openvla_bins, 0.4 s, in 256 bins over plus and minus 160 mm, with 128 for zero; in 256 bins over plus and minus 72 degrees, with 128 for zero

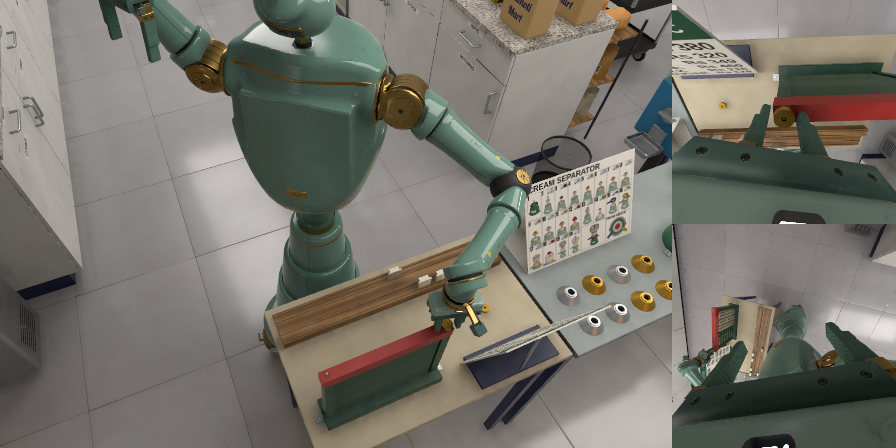R -360 -323 884, -5 71 70, -75 -49 45, 110. L 261 234 1162, 1 62 79, -99 11 -8, 38. Base. Camera 1364, 0 -61 -79

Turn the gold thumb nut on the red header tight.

128 128 128 128 128 128 255 128 128 128 128 77 62 88 128 128 128
